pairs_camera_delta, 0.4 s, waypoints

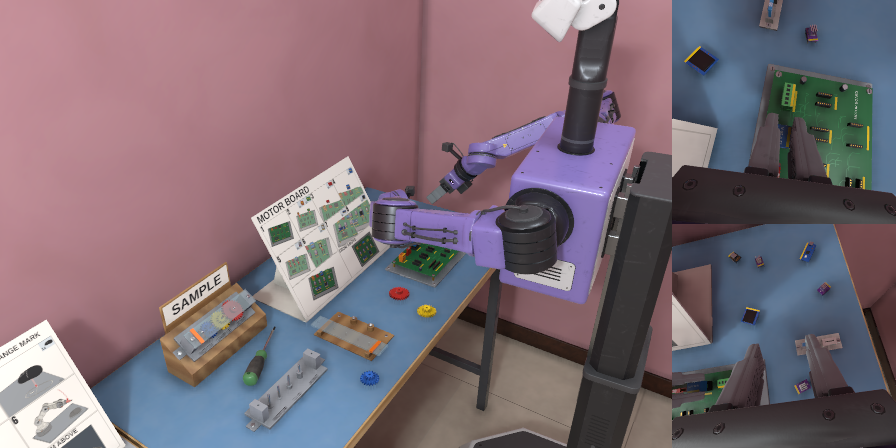R 305 -89 1810, -49 49 72, 58 -43 69, 45. L 232 40 1739, 38 42 82, 82 27 -51, 15. Base. Camera 987, -4 -86 -51

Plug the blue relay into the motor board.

R: position x=-1 y=+0 z=+1 rotation rx=-0.1 ry=+0.0 rz=-0.1 | L: position x=+0 y=+9 z=+6 rotation rx=-0.4 ry=+0.1 rz=+0.0 grip=-7 | base forward=+0 left=+0 turn_left=+0.0
